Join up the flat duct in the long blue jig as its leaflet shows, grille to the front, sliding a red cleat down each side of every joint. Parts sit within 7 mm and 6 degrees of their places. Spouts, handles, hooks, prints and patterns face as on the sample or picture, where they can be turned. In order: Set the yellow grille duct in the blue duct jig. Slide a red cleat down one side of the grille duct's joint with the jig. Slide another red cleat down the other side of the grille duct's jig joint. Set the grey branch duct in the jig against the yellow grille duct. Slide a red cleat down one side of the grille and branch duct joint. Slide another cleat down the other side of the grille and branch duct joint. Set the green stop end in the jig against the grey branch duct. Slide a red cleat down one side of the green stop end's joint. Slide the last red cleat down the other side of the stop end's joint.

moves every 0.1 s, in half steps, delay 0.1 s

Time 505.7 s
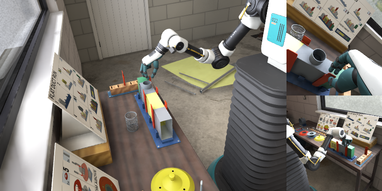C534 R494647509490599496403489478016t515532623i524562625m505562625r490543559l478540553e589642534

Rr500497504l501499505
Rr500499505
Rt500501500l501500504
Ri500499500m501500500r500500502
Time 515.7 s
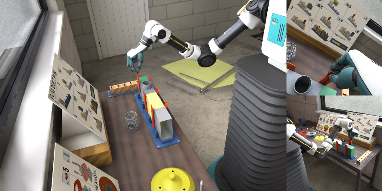C534 R478638504496599486402493480000t515541624i524551625m506552624r490543556l478542551e571634524

R504562499
R503564498
R503558498
R503550498
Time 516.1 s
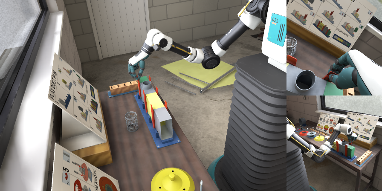C534 R478648504494599485403491479000t515541624i524551625m506552624r490543556l478542551e576637525

R503540498
R503526498
hold
hold
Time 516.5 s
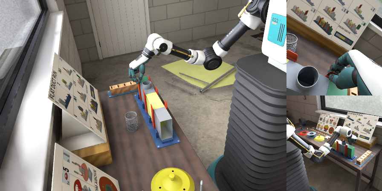C534 R478652504494599485403491479000t515542623i524551625m506552624r490543556l478542551e577638524

R503512498t502519492i497489495m499492496
R503506498t500499500i500499500m500499500
R503500498t500498500i500502500m500502500
R503492498t500496500i500504500m501504500
R503476498t500493500i501510500m500507500r500499502l500499501
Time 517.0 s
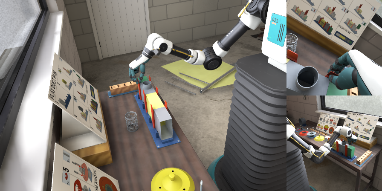C534 R478652504495599486403492479000t515539624i524553625m506554625r490543556l478542551e577638524

R502456496t500492500i499509500m500507500r500496504l501498505
R502428493t500496500i499505500r500499505l500499503
R504412489t500494500i499506500m500506500r500499503l501498505
R507402474501498502500t500492501i500508501m500509501r500501504l501499504
